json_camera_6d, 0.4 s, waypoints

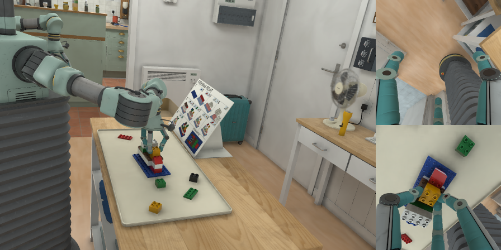R -146 96 1284, -10 94 32, -88 7 -46, 19, tips 0 -41 146, 5 1 147, -6 2 147. L -713 -303 1763, -11 93 35, 99 8 10, 142, tips 0 82 147, 71 -41 147, -71 -41 147. Base. Camera 648, 12 -93 -35
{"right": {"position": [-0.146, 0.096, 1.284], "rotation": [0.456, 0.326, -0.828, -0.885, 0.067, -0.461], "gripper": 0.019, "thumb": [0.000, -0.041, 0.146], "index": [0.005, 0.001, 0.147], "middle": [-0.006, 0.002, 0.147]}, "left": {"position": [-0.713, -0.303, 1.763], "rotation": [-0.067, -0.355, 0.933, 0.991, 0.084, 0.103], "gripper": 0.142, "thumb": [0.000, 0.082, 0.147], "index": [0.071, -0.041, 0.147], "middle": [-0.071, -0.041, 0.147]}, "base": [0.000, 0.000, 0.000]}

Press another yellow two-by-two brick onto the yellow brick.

{"right": {"position": [-0.145, 0.093, 1.282], "rotation": [0.456, 0.327, -0.828, -0.885, 0.062, -0.462], "gripper": 0.036, "thumb": [0.000, -0.051, 0.146], "index": [0.015, 0.008, 0.147], "middle": [-0.017, 0.008, 0.146]}, "left": {"position": [-0.711, -0.304, 1.762], "rotation": [-0.067, -0.355, 0.932, 0.991, 0.085, 0.104], "gripper": 0.142, "thumb": [0.000, 0.082, 0.147], "index": [0.071, -0.041, 0.147], "middle": [-0.071, -0.041, 0.147]}, "base": [0.000, 0.000, 0.000]}
